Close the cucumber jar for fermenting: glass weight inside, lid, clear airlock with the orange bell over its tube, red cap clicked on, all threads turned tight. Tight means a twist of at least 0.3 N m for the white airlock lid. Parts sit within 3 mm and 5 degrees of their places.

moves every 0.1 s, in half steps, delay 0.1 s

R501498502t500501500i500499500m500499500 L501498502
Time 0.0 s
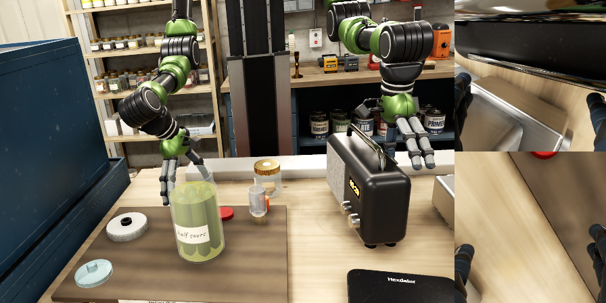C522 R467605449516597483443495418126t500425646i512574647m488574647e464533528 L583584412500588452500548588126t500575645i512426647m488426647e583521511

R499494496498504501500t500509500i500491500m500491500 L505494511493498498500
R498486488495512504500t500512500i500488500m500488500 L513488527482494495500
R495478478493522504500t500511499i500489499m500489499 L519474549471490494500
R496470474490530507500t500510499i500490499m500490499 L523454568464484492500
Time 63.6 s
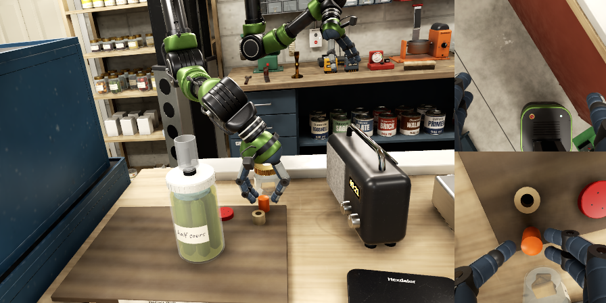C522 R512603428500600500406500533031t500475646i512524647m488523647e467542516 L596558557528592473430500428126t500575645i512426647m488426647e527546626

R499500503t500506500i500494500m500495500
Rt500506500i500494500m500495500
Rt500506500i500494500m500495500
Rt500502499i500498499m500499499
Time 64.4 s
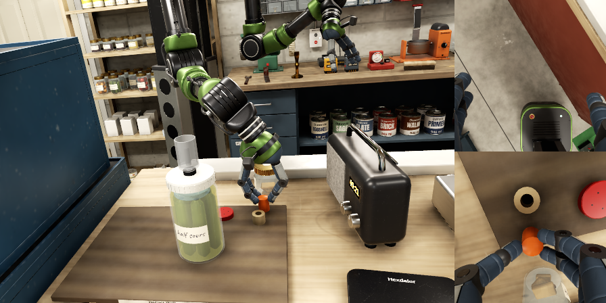C522 R512603428500600500406500533017t500483645i512517647m488517647e467542516 L596558557528592473430500428126t500575645i512426647m488426647e527546626

R495426497500506500500m500492497
R489400493502508499500
R481382485500510500500
R472372477500510500500
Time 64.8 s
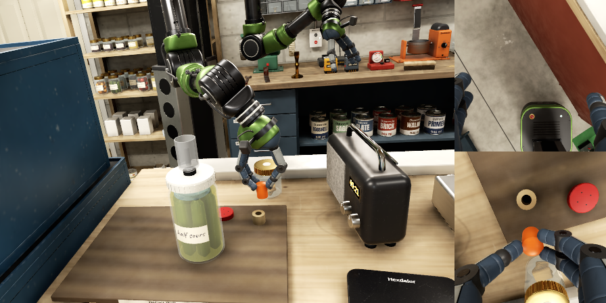C522 R511592427500600500407500536016t500484645i512516647m488517646e467542516 L596558557528592473430500428126t500575645i512426647m488426647e527546626

R462370472500510500500
R456370465500510500500
R447374458500510500500
R443378453500510500500
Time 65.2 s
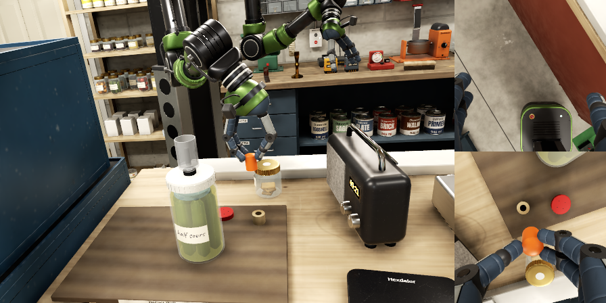C522 R506572422501600499409501541016t500484645i512516647m488517646e467541511 L596558557528592473430500428126t500575645i512426647m488426647e527546626

R437384446503510501500
R432388443503510501500
R427394439500510500500
R421402434500510500500
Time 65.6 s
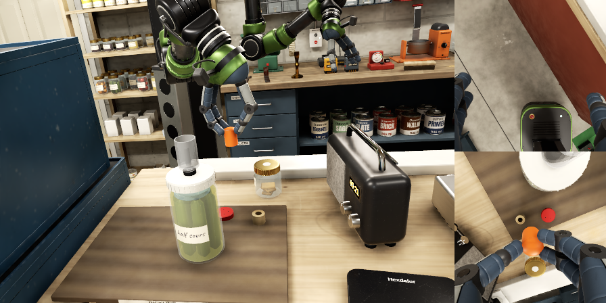C522 R496554413500600500411500546016t500484645i512516647m488517646e466536499 L596558557528592473430500429126t500575645i512426647m488426647e527546626

R417414429500512500500
R416428430501510502500
R426460437501510502500
R441490451
